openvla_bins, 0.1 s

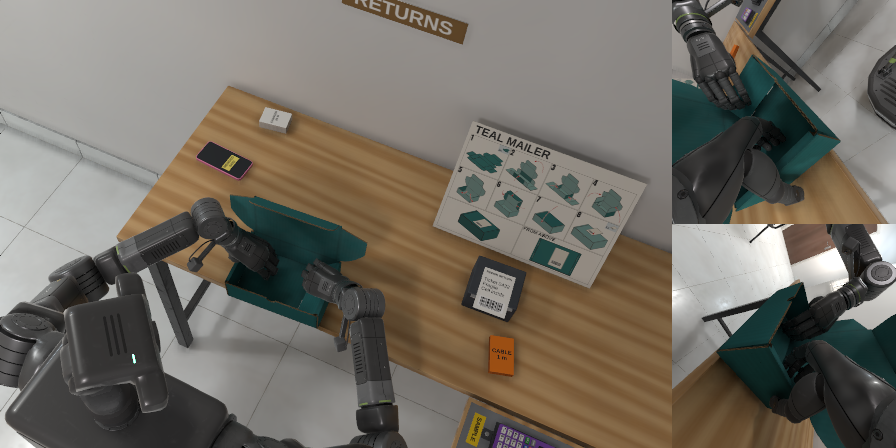R -25 144 1571, 11 -1 99, -94 -33 10, 37, tips 15 22 124, 21 76 125, 4 73 125, -13 71 122, -28 73 110. L -209 105 1611, -10 30 95, -89 -45 5, 73, tips 15 -2 125, 19 -89 125, 4 -91 125, -13 -89 122, -27 -91 108. Base. Camera 2257, 5 -53 -85

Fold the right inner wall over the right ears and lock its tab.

128 129 131 130 140 122 98 128 127 128 128 128 128 128 128 128 128 128 128 128 128 128 128 128 128 128 128 128 197 128 128 128 128 128 128 128 128 128 128 128 128 128 128 128 128 128 128
